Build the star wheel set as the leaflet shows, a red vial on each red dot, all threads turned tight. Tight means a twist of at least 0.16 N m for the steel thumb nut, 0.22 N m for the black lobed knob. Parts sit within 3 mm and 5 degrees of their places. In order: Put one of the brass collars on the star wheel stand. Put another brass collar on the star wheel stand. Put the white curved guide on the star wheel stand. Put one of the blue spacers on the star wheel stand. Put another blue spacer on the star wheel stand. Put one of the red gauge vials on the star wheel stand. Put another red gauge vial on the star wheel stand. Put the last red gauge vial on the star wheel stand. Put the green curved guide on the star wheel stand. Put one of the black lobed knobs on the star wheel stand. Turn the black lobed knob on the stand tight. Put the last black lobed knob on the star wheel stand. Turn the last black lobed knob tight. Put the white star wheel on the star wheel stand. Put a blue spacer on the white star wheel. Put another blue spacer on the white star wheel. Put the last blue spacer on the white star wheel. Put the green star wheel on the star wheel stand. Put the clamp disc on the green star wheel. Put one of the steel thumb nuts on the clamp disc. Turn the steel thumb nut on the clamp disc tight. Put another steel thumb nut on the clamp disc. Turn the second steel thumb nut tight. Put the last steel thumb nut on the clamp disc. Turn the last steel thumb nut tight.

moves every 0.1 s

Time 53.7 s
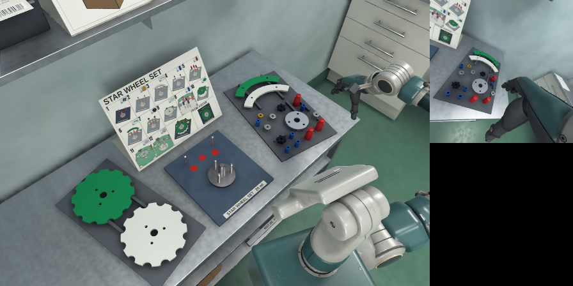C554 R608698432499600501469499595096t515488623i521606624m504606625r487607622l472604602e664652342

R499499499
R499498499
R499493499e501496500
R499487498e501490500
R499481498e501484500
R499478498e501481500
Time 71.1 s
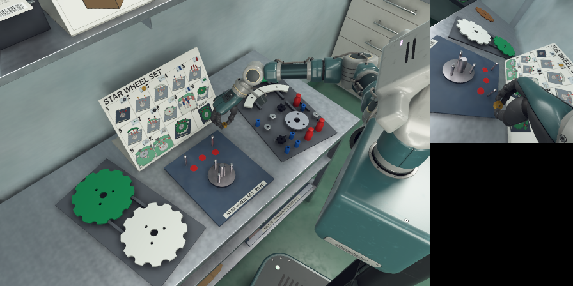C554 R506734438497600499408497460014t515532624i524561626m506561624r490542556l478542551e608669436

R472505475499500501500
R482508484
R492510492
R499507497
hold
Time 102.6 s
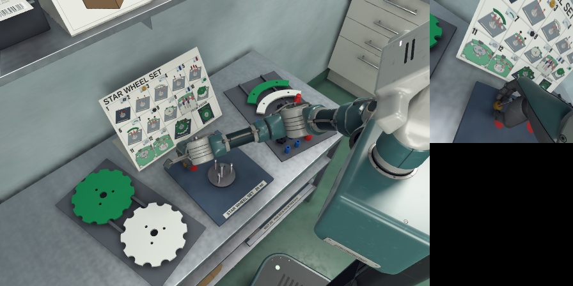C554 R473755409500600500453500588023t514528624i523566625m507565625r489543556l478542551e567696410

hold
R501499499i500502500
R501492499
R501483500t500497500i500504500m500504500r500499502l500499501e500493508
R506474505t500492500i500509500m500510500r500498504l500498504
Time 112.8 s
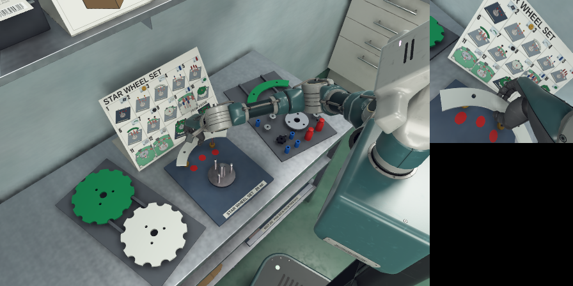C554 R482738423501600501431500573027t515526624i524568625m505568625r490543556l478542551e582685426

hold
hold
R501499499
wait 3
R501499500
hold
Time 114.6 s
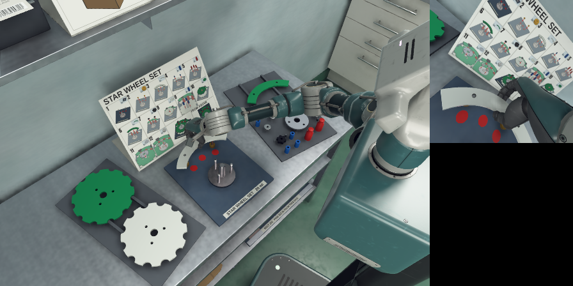C554 R483742423502600502431500573027t515526624i522568625m506568625r490543556l478542551e582687425

hold
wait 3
R501500499499499500500
Rt504540482
R500501499500500500500
R500501498
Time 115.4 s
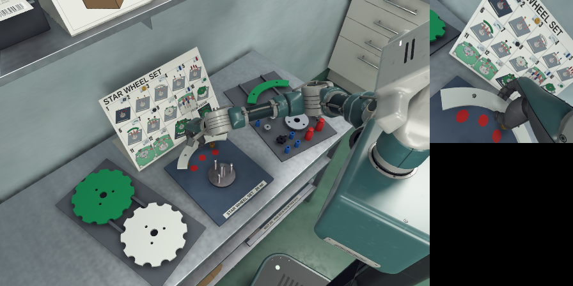C554 R483743423502600501431500572027t515526624i522568625m506568625r490543556l478542551e582687425

R500501498
R500501499
hold
hold
R501499498
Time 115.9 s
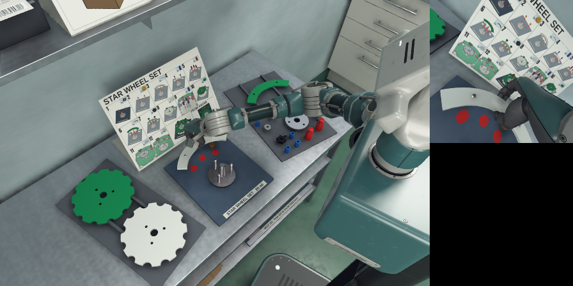C554 R483744423502600501431500572027t515526624i522568625m506568625r490543556l478542551e582687424

hold
R500500499
R500505499
R500511499
R501518499
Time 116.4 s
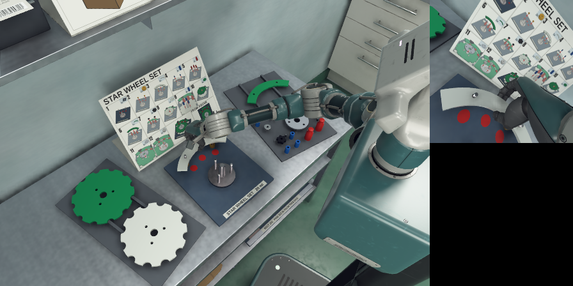C554 R482747423502600501431500572027t515526624i522568625m506568625r490543556l478542551e582688424

R501521499
R501518498
R500512499
R500506499
hold
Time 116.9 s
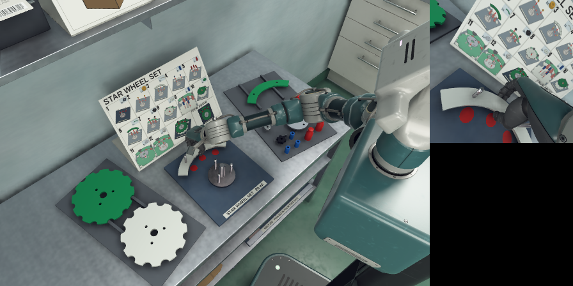C554 R482754423501600501431500572027t515526624i522568625m506568625r490543556l478542551e581691421

hold
Rt502531488i499483495m500485494
Rt500511498i500494499m500494499
Rt500499500i500501500m500501500
Rt500499500i499501500
Rt500499500i499502500m500502500
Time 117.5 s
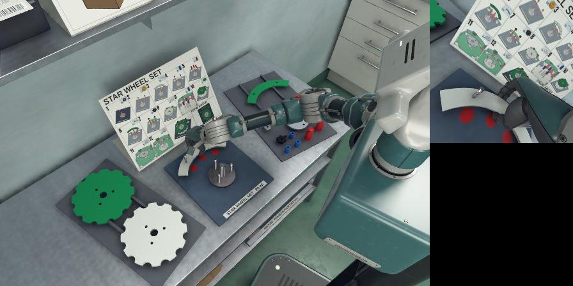C554 R482754423501600501431500572031t514523624i522570625m506570625r490543556l478542551e581691421

Rt500499500i500502500m500502500
Rt500494500i500506500m500505500r500499502l500499501
Rt501491500i501509500m500509500l501497503
Rt501494500i501506500m500506500r500498506l500499504
Ri501501500m500502500r500499504l500499503
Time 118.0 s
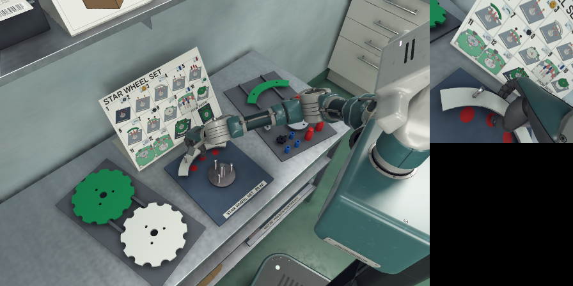C554 R482754423502600501431500572047t515516624i523578625m507578625r490541560l478540554e581691421

R501498499t500506500i501497500m500496500r500499507l501500506
R501491499t500507500i500491500m500491500e500494505
R502482500500501500500i500489500m500490500
R508469504500504500500t500504500i500494500m500494500
R517460508500507500500t500504500i500496500m500496500
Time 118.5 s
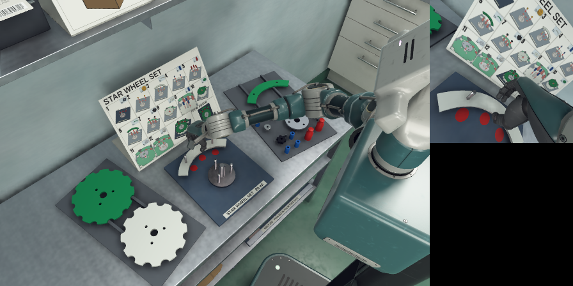C554 R485745424501600501434500575030t515523624i524568626m507568626r490540566l479539559e583688424

R529461514500510500500t500504500
R538468518500512500500i500497499m500498499
R544475521500514500500t501512497i499494498m500494498r500500498l500500499e534482514
R546480523500515500500t500501500i500501500m500501500r500500501l500500501e536481513
R548486523500515500500i500502501m500502501r500500501l500500501e537481510
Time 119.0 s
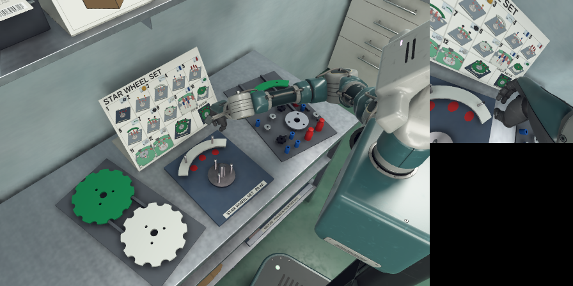C554 R506731436501600500453500588019t516530624i523564625m507564625r490540566l479539559e599680431

R548489524500515500500i501503501e537480508
R549491524500515499500
R549493524500515499500
R549495524500516500500
R549496524501516500500
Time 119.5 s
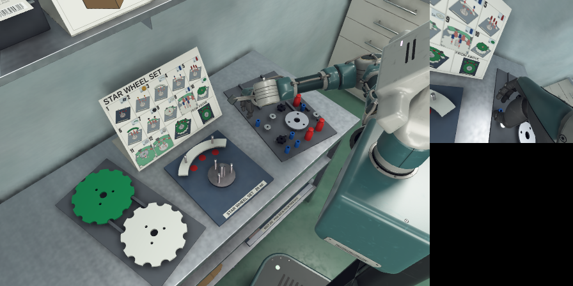C554 R532728449500600500480500598024t515527624i524566625m507566625r490540566l479539560e618668434

R549497524501515500500
R549498524500515500500
R549499524500515500500
R549499524500516499500
R549499524500516499500
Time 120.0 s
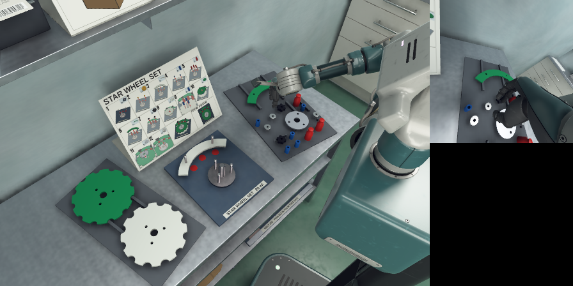C554 R558728463500600500508500600024t515527624i524566625m507566625r490540566l479539560e633650434

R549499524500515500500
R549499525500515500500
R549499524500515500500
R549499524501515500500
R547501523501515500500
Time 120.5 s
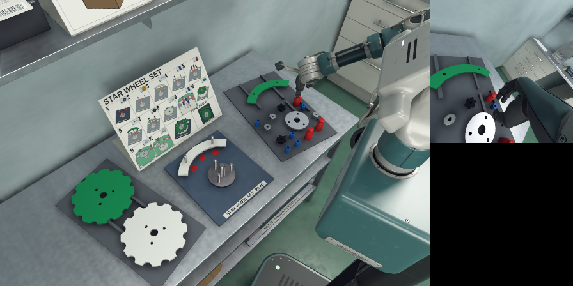C554 R584728477500600500535500594024t515527624i524566625m507566625r490540566l479539560e640631432

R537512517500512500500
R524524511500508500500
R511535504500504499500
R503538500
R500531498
